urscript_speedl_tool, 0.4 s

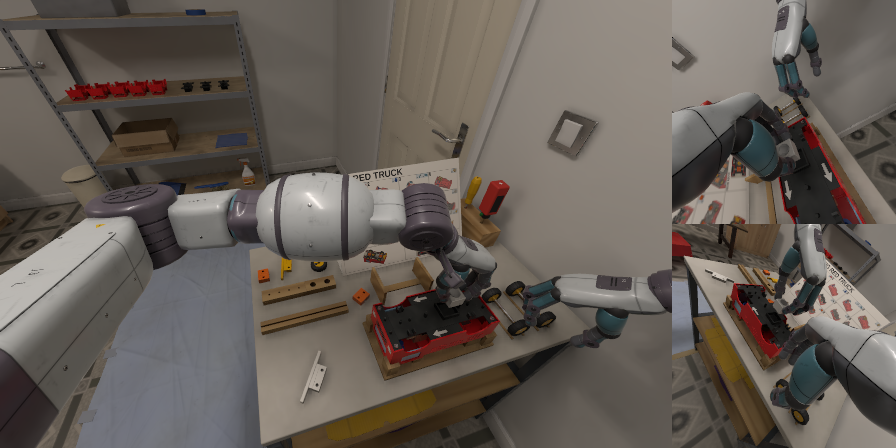R 436 505 270, 0 100 0, -74 0 67, 56, tips 22 20 153, 33 96 155, 9 96 154. L 257 491 343, 2 100 1, -96 2 -29, 29, tips 21 -32 153, 33 -81 155, 8 -82 154. Base. Camera 663, 0 66 76, 100 0 0

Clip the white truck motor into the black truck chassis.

speedl(in_tool([0.000, 0.000, 0.000, 0.00, 0.00, 0.00]), a=5) # right
rq_move(135) # right
set_thumb([0.000, 0.000, 0.000]) # right
set_index([0.000, 0.000, 0.000]) # right
set_middle([0.000, 0.000, 0.000]) # right
speedl(in_tool([0.000, -0.007, 0.030, 0.00, -0.01, 0.03]), a=5) # left
rq_move(224) # left
set_thumb([0.000, 0.000, 0.000]) # left
set_index([0.000, 0.000, 0.000]) # left
set_middle([0.000, 0.000, 0.000]) # left
set_base([0.000, 0.000, 0.000])
